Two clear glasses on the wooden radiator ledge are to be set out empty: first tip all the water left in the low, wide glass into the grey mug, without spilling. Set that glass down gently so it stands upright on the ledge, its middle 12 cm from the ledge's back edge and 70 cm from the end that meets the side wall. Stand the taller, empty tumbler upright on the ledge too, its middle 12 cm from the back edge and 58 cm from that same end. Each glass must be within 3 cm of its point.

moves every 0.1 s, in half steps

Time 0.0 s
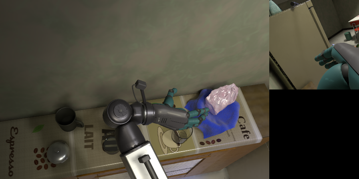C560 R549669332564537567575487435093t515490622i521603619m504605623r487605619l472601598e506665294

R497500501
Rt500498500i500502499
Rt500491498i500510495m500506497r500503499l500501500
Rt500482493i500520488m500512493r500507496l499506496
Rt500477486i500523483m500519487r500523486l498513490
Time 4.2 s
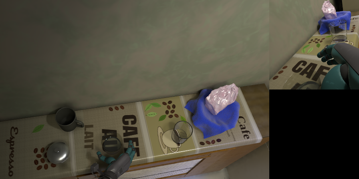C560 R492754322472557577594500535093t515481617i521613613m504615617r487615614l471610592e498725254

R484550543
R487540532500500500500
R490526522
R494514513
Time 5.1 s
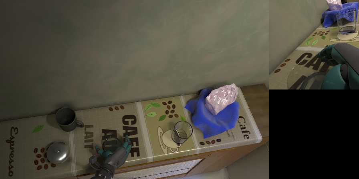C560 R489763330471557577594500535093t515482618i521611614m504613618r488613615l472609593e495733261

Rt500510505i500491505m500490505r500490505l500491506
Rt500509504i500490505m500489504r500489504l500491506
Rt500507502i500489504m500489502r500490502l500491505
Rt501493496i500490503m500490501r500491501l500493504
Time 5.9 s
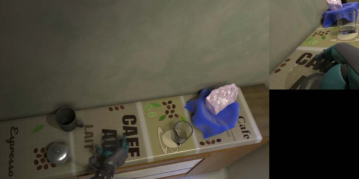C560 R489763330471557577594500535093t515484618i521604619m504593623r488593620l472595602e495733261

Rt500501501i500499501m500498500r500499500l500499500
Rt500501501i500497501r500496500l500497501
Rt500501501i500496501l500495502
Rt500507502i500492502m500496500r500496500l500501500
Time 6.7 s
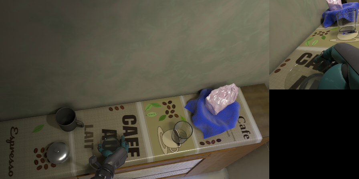C560 R489763330471557577594500535082t516496622i521599620m504588623r488587620l472591603e495733261

Rt500525500i500490502m500488499l500495502
Rt501532498i500486503m500484498r500496500
Rt500531498m500483498r500495500
Ri500490502
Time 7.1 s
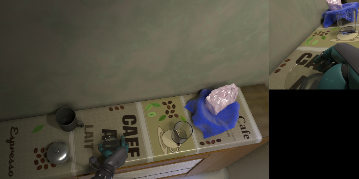C560 R489763330471557577594500535079t516498622i521597621m504587623r488586620l472587605e495733261

Rm500485498r500496500
Rr500497500
hold
hold
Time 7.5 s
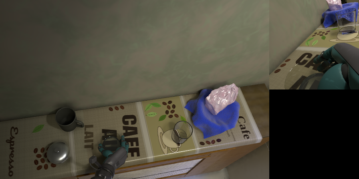C560 R489763330471557577594500535079t516498622i521597621m504587623r487586620l472587605e495733261

hold
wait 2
R498490504
R498478504
R497464507
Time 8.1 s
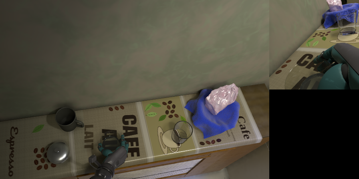C560 R489761330471557577594500535079t515498622i521597621m503587623r487586620l472587605e495731261

R493454510
R489444519500496500500
R485442526500492500500
R478444536500486500500
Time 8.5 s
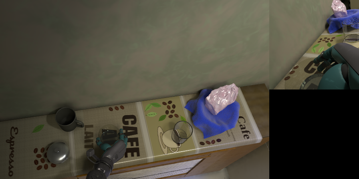C560 R487750334469558576593500538079t515498622i521597621m503587623r487586620l472587605e494722264

R471452542499482502500
R467458546500476500500
R464464547502474501500
R460470547502474496500
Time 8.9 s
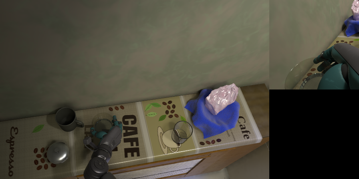C560 R480741343457558570585500552079t515498622i521597621m503587623r487586620l472587605e494714272

R456476546502474492500
R455482543501474485500
R458486538500476480500
R459488531501478478500
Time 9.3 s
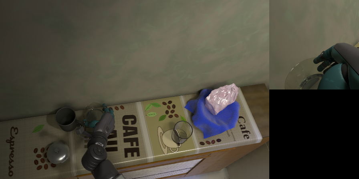C560 R471737352452562561574492566079t515498622i521597621m503587623r487586620l472587605e491711281

R461492526500480476500
R464496521499482478500
R466496517500486480500
R471498511500490487500
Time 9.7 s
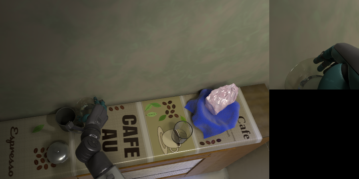C560 R464736356455570555563481575079t515498622i521597621m503587623r487586620l472587605e486709286

R477498507498494490500
R488498503
R495498502501498498500
R500500500
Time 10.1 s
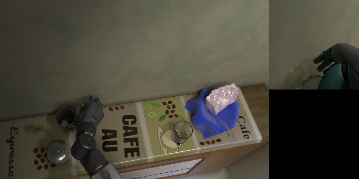C560 R461736357457573554560479577079t515498622i521597621m503587623r487586620l472587605e483709287

hold
hold
Rt500532497i499490502m502485498r501497500
R497498501500500496500
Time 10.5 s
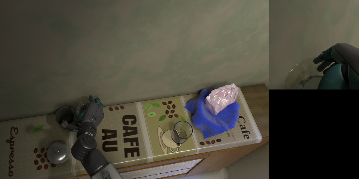C560 R461737357457572554560478577079t515498622i521597621m504587623r487586620l472587605e483709287

R494496499501500485500
R489494499503500475500
R487494499505500467500
R486496498504500464500
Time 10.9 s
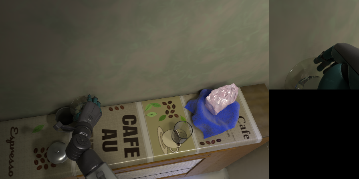C560 R459736357469578555555468577079t515498622i521597621m504587623r488586620l472587605e478708287

R486500498504502464500
R486504498504500462500
R486504498504500462500
R487502500504500462500
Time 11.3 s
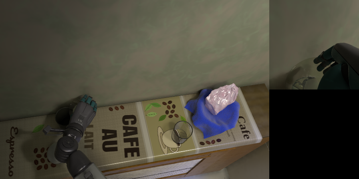C560 R457737357491582557545452576079t515498622i521597621m505587623r488586620l472587605e469710287

R485500499504500462500
R486498498504500464500
R487498499504500464500
R486498498504500462500
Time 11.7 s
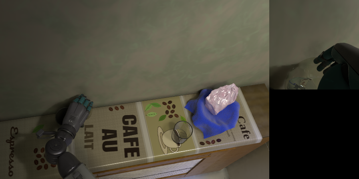C560 R455737357513580559530440574079t515498622i521597621m505587623r488586620l472587605e461713287

R483500499504500462500
R485500499504500464500
R485500499504500464500
R484498497504498462500
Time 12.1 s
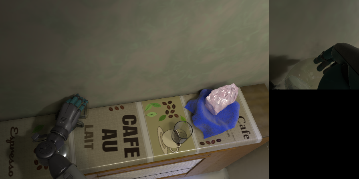C560 R453736356534572561513432572079t515498622i521597621m505587623r488586620l472587605e454718287

R483496499504498462500
R483494499504500462500
R483494499504500464500
R483496499504500464500
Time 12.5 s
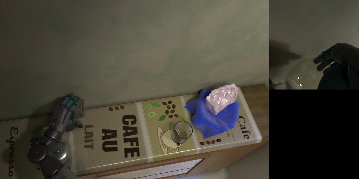C560 R450735356551558563493429570079t515498622i521597621m505587623r488586620l472587605e447722286

R483496499504500464500
R483496499505500467500t501531497i500490502m500485498
R487498499502500472500
R494500499502500481500
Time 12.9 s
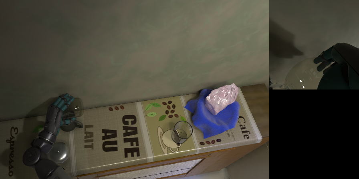C560 R447734356564543564477432569079t516498622i521597621m504587623r488585620l472587605e443727286

R497500501
hold
hold
Rt498531497
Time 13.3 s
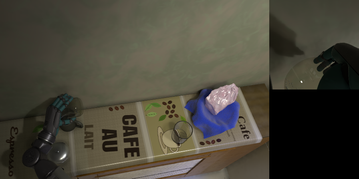C560 R447734356565540565474432568079t517498623i521597621m504587623r488585620l472587605e442728286

hold
hold
hold
hold
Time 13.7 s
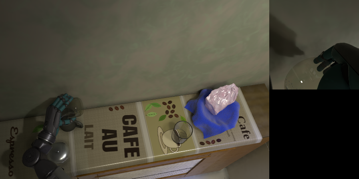C560 R447734356565540565474432568079t516498623i521597621m504587623r488585620l472587605e442728286

R502498501
hold
hold
hold
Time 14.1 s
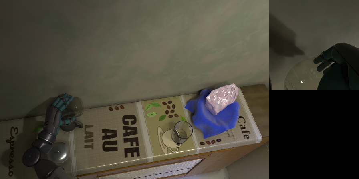C560 R447734356565540565474432568079t516498623i521597621m504587623r488585620l472587605e443728286

R504500500498500508500
R511500501498500519500t497531497i500491502m500486498r500497500
R514500502496500527500
R517500501495500533500
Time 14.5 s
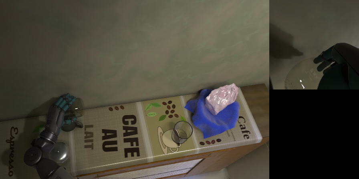C560 R448734356560548564482430569079t515498622i521597621m504587623r488585620l472587605e445725286

R523502502496500538500
R531504504496500538500
R540504504496500538500
R547504502495500539500
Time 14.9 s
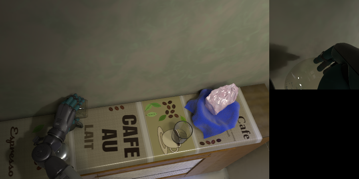C560 R454736356544565562501430571079t515498622i521597621m504587623r488585620l472587605e453720286

R554500503495500539500
R558498503496500538500
R565498504497502539500
R567498503500504538500
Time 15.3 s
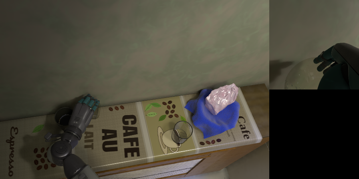C560 R466737357523576561521435573079t515498622i521597621m504587623r488585620l472587605e468715286

R569498504504506537500
R570498502510508536500
R565500502513512533500
R564500501514516531500
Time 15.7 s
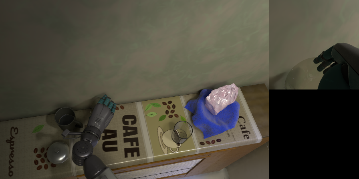C560 R480736357506576565542439567079t515498622i521597621m504587623r488586620l472587605e483715285

R559500501514518531500
R559498501515520529500
R556500502516522527500
R555502501516522527500
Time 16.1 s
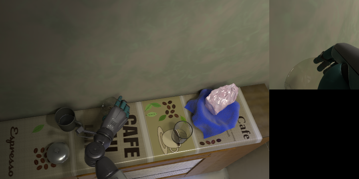C560 R492736357500569573564444553079t514498622i521597621m504587623r488586620l472587605e492717284

R556504502513524528500t500531497r500496500
R555508501511524527500
R555512501510526527500
R555516501510526527500
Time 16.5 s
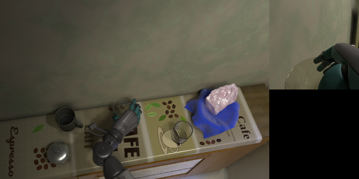C560 R504738358499561579582455536079t514498622i521597621m504587623r487586620l472587605e497720285

R552520502510526527500
R550522501507526528500
R550526501505528527500
R548532501503528526500
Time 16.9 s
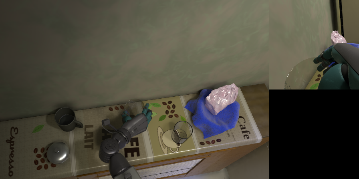C560 R515742358503557582595472516079t514498622i521597621m504587623r487586620l472587605e501722289

R544536501503528526500t501531497
R541538502501530527500
R541536502500530524500
R541532502499532522500
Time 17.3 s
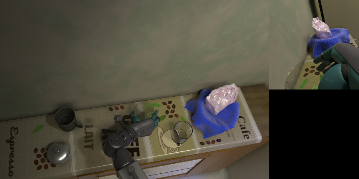C560 R525750358509556582599490495079t515498622i521597621m504587623r487586620l472587605e504725294

R542530500499534515500
R541530502499536511500
R537532502500530504500
R532532502499522502500
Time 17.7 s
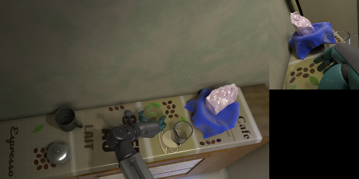C560 R534757358523557579596499472079t515498622i521597621m504587623r487586620l472587605e506728302

R520528500500512500500
R507522499
R498516499
R498512499
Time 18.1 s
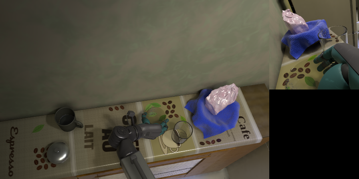C560 R537762358528557577594499467079t515498622i521597621m504587623r487586620l472587605e507733304

hold
hold
hold
R499500502
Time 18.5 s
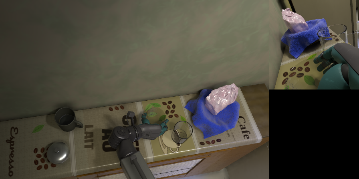C560 R537763358527557577594499467079t515498622i521597621m504587623r487586620l472587605e507734304

hold
R497500501t502530497
hold
hold
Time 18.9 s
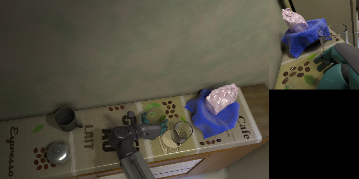C560 R537763358527557577594499467079t516498623i521597621m504587623r487585620l472587605e507734304

hold
R500502500
R500504500t500530497r500497500
R497506501
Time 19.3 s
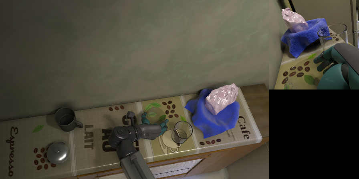C560 R537763358528557577594499467079t517498623i521597621m504587623r487585620l472587605e507734304

R497500501
R499498502t498530497i500491502r500498500
hold
hold
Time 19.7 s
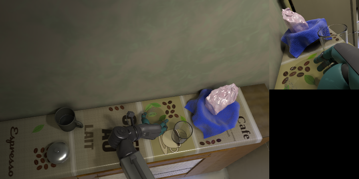C560 R537763358527557577594499467079t516498623i521597621m504587623r487585620l472587605e507734304

hold
hold
Rt498520499i500494501m500490499
Rt500505500i500499500m500498500r500499500
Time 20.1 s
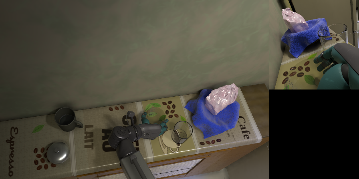C560 R537763358527557577594499467079t516498623i521598621m504587623r487585620l472587605e507734304

Rt500499500i500501500m500501500r500501500
Rl500501500
Rt500499500m500501500r500501500l500502499
Rt500499500i500501500r500501500
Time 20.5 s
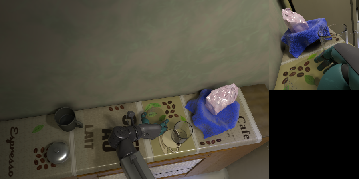C560 R537763358527557577594499467083t516496622i521600620m504589623r487587620l472588605e507734304

Rt500496500i500502499m500504500r500504500l500504499
Rt499492499i500506498m500509500r500509500l500508497
Rt499489497i501512495m500515500r500516500l500508496
Rt499493497i500507496m500515498r500517499l500508496
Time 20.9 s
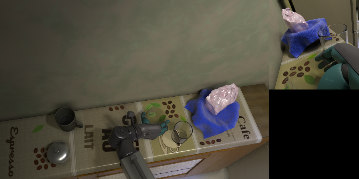C560 R537763358527557577594499467093t516489622i521606618m504598624r487596620l472595602e507734304

Rt499498499i500502499
Rt500502501i500497501l500505497
R497498496t500502501i500497502l500505497
R494488489
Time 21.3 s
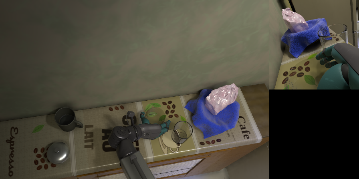C560 R537763358527557577594499467093t515487621i521607617m504608622r487608619l472602598e507734304

R491472478
R487454463
R485440451
R483428443496498500500
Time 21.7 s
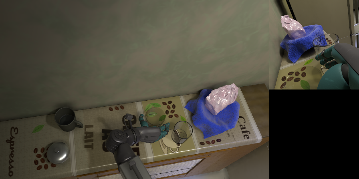C560 R534754351527557577594499467093t515488621i521606618m504608622r487608619l472604597e505726297

R491426445490494502500
R515436463481488502500
R538448480471484504500
R558452490467480504500
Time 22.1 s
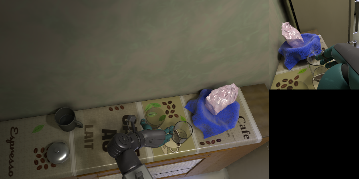C560 R537741342520568571597498475093t515488621i521606618m504608622r487608619l472604597e510710289

R570452491467480504500
R578454490467480504500
R578462490467480504500
R571472489467480504500
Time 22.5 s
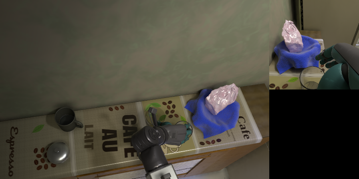C560 R552732338508584554599497490093t515488621i521606618m504608622r487608619l472604597e528696287

R562484491470480503500
R547500494471482504500
R535514496475486501500
R522524501484492501500
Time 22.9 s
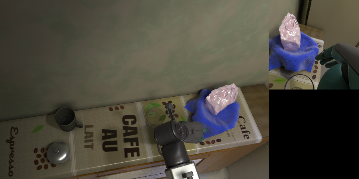C560 R563732336499593536600500504093t515488621i521606618m504608622r487608619l472604597e541690289

R511526505493496501500
R504516506
hold
R497500501
